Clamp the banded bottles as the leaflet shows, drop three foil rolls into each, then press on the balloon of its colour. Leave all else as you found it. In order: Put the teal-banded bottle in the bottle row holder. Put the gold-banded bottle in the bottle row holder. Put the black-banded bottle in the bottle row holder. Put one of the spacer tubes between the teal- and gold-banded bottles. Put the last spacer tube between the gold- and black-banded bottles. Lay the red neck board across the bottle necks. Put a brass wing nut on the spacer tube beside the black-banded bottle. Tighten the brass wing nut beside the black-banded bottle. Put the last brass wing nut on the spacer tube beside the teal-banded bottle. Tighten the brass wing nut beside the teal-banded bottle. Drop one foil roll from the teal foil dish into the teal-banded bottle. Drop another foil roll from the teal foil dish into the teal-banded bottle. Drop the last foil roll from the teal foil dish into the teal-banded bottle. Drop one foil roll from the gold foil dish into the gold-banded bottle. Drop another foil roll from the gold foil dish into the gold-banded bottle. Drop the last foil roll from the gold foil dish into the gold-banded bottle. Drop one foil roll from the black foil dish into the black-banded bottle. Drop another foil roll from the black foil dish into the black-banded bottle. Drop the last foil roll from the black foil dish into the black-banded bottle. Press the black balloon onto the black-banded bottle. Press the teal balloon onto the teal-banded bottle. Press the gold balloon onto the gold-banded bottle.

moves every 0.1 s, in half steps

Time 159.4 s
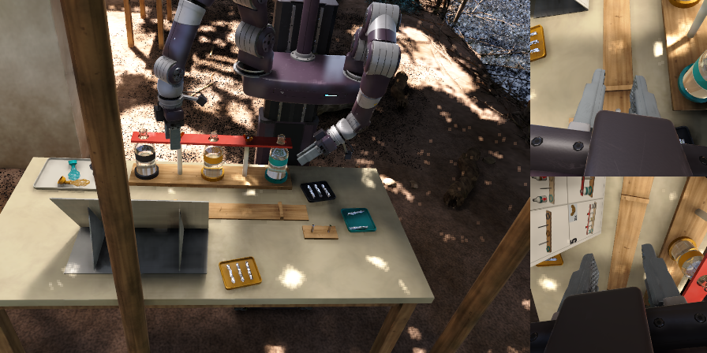C538 R453687514500600500457500591050e478573546 L557716543430569483505529596030e597611529

L609562477501478449500
L610562488506478450500
L611560497510476453500e526514492
Re499500498 L611560501514474455500e527520494
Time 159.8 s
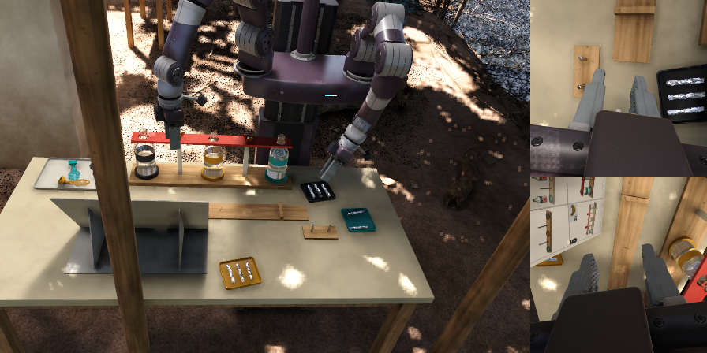C538 R453687514500600500457500591050e478573546 L580729539460589477499525597030e605612529

L613562504519474457500
L611560508524470461500
L608556507527466466500
L595550505530468471500
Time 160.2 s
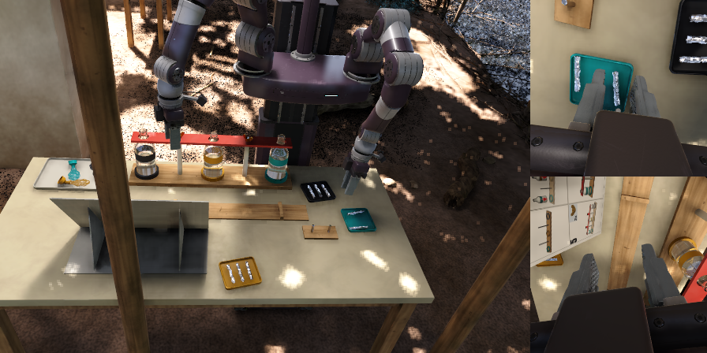C538 R453687514500600500457500591050e478573546 L603741540489599488483511598030e613617528

L578542504528470477500
L545526502518480487500
hold
hold
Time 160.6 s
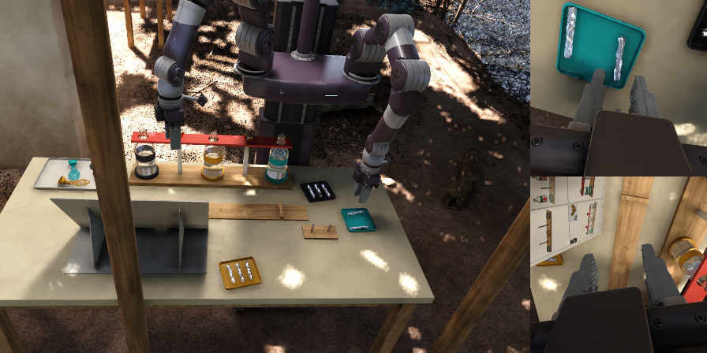C538 R453687514500600500457500590050e478573546 L614747540499600500470500595030e617621527

hold
hold
hold
hold
